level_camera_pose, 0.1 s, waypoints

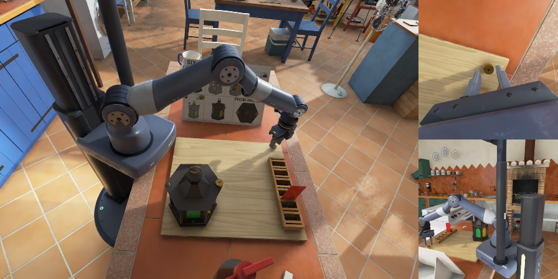R 368 697 605, -1 100 1, 85 0 52, 36. Base. Camera 748, 6 75 66, 100 -8 0
R592674401499600501585500552036 B500500500

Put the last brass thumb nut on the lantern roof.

R592679401499600501585500552036
